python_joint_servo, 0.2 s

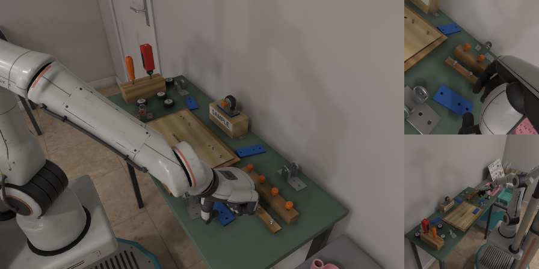R joints 45 -1 127 35 44 -92, 463 -250 32, -1 0 -100, 100 3 -1, 28, tips 23 32 155, 23 101 157, 9 62 106, -14 57 94, -30 55 85. Torso joints 356. Base. Camera 185 -621 665, 39 68 -62, 85 -52 -3
arm.servo_j([0.794, -0.021, 2.215, 0.618, 0.760, -1.614])
arm.gripper.move(0.028)
arm.move_thumb(0.023, 0.032, 0.155)
arm.move_index(0.023, 0.101, 0.157)
arm.move_middle(0.009, 0.062, 0.106)
arm.move_ring(-0.014, 0.057, 0.094)
arm.move_little(-0.030, 0.055, 0.085)
torso.move(0.356)
base.move(0.000, 0.000, 0.000)

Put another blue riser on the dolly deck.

arm.servo_j([0.788, -0.023, 2.234, 0.639, 0.742, -1.623])
arm.move_thumb(0.023, 0.032, 0.154)
arm.move_middle(0.009, 0.062, 0.105)
